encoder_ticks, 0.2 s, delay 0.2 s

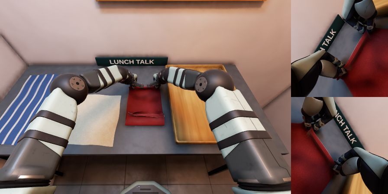R joints 100 -5 22 54 14 -8 -17, 684 -66 33, 1 0 -100, 98 21 1, 0, tips 14 30 104, 18 41 105, 5 39 106, -11 38 102. L joints 96 2 41 53 26 -2 -35, 683 67 32, 1 0 -100, -98 20 -1, 0, tips 13 -30 105, 19 -41 105, 4 -42 106, -10 -38 102. Torso joints 774. Base. Head 0 53. Camera 129 0 651, 61 0 -80, 0 -100 0
3189,1995,2293,2664,2208,1963,1852,0,14,30,104,18,41,105,5,39,106,-11,38,102,3141,2074,2513,2648,2348,2022,1655,0,13,-30,105,19,-41,105,4,-42,106,-10,-38,102,774,0,0,2048,2047,2646

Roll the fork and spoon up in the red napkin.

3347,2049,2334,2955,2244,2080,1885,0,16,54,94,16,28,99,4,31,101,-11,38,102,3262,2172,2566,2937,2417,2142,1707,0,16,-57,94,16,-28,99,4,-34,102,-10,-38,102,773,0,0,2048,2047,2646
